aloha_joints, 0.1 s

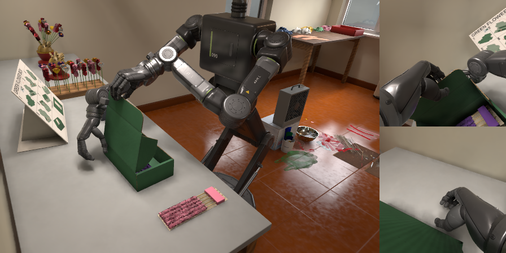R joints 52 13 -38 50 53 -54 24, 643 -84 819, -14 50 -85, 99 2 -15, 40, tips 15 19 124, 21 74 126, 4 74 125, -13 75 121, -28 77 109. L joints 58 10 -60 103 5 -81 54, 547 -61 1038, 45 -11 -88, -86 21 -47, 18, tips 15 -31 124, 21 -65 126, 4 -63 125, -12 -63 122, -28 -65 110. Torso joints 324. Base. Camera 983 744 1439, -61 -62 -50, -73 68 6
[1.016, 0.172, -1.052, 1.806, 0.081, -1.405, 0.949, 0.19, 0.015, -0.031, 0.124, 0.021, -0.065, 0.126, 0.004, -0.063, 0.125, -0.012, -0.063, 0.122, -0.028, -0.065, 0.110, 0.902, 0.221, -0.668, 0.870, 0.930, -0.937, 0.421, 0.41, 0.015, 0.019, 0.124, 0.021, 0.074, 0.126, 0.004, 0.074, 0.125, -0.013, 0.075, 0.121, -0.028, 0.077, 0.109, 0.324, 0.000, 0.000, 0.000]

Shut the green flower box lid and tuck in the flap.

[1.011, 0.172, -1.054, 1.800, 0.076, -1.398, 0.951, 0.08, 0.016, -0.040, 0.121, 0.021, -0.059, 0.124, 0.004, -0.059, 0.124, -0.012, -0.063, 0.122, -0.028, -0.065, 0.110, 0.902, 0.221, -0.668, 0.869, 0.930, -0.937, 0.420, 0.42, 0.015, 0.019, 0.124, 0.021, 0.074, 0.126, 0.004, 0.074, 0.125, -0.013, 0.075, 0.121, -0.028, 0.077, 0.109, 0.324, 0.000, 0.000, 0.000]
